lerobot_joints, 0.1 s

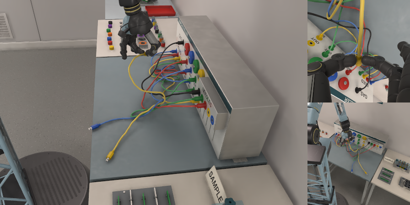R joints 3 53 -22 130 -43 -21 -83, 543 -213 1057, 23 -11 -97, -34 92 -19, 9, tips 0 -17 157, 30 94 176, 0 16 161, -30 94 177. Torso joints 859. Camera 35 -1026 1566, 44 65 -62, 84 -54 3
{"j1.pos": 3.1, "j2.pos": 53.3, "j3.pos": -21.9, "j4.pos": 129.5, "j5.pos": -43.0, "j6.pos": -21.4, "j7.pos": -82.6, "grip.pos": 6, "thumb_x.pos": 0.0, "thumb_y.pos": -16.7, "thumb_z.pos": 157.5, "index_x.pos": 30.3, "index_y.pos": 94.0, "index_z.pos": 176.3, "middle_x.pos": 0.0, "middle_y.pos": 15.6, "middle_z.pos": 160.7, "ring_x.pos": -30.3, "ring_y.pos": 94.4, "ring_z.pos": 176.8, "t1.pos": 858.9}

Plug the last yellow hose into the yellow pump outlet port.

{"j1.pos": -2.4, "j2.pos": 58.1, "j3.pos": -29.1, "j4.pos": 128.9, "j5.pos": -25.6, "j6.pos": -26.8, "j7.pos": -79.0, "grip.pos": 0, "thumb_x.pos": 0.0, "thumb_y.pos": 5.5, "thumb_z.pos": 142.5, "index_x.pos": 30.3, "index_y.pos": 93.2, "index_z.pos": 177.0, "middle_x.pos": 0.0, "middle_y.pos": -20.7, "middle_z.pos": 132.5, "ring_x.pos": -30.3, "ring_y.pos": 94.3, "ring_z.pos": 176.8, "t1.pos": 858.9}
